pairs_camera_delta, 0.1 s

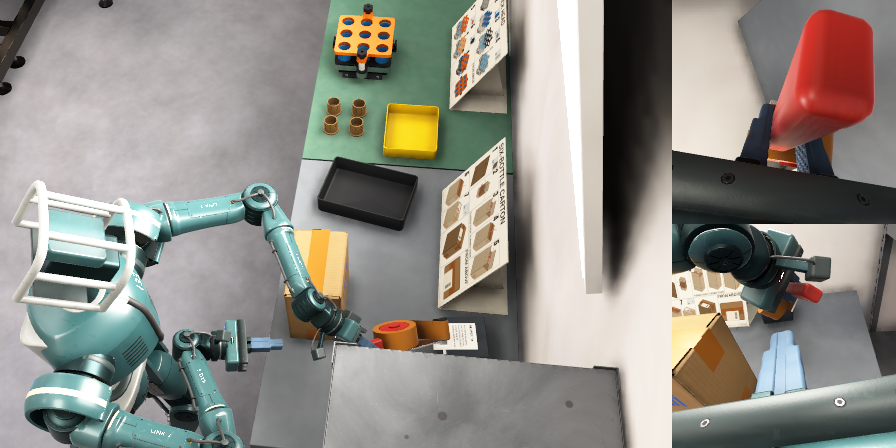R -137 280 1761, 97 1 23, 13 80 -59, 0. L 87 301 1806, 72 56 42, -48 -5 88, 22. Base. Camera 2703, -2 -59 -81

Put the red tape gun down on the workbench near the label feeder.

R: position x=+0 y=+0 z=+0 grip=+1 | L: position x=+9 y=+44 z=+27 rotation rx=+14.7 ry=+8.4 rz=+6.5 grip=-22 | base forward=+0 left=+0 turn_left=+0.0
